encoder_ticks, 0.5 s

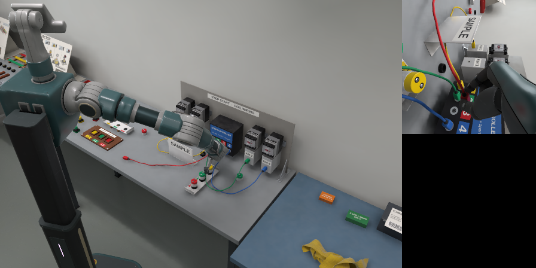R joints 11 75 -59 68 -154 -35 165, 459 -511 111, 71 -24 -66, 40 91 9, 3, tips 16 34 124, 17 59 126, 7 45 63, -10 43 56, -22 42 51. Torso joints 887. Base. Camera -897 -792 1255, 77 20 -61, 23 -97 -2
2168,2904,1379,2826,290,1647,3927,3,16,34,124,17,59,126,7,45,63,-10,43,56,-22,42,51,887,0,0,2048

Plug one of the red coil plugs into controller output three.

2200,2889,1344,2791,284,1630,3935,0,16,49,119,18,43,120,7,45,63,-10,43,55,-21,42,51,887,0,0,2048
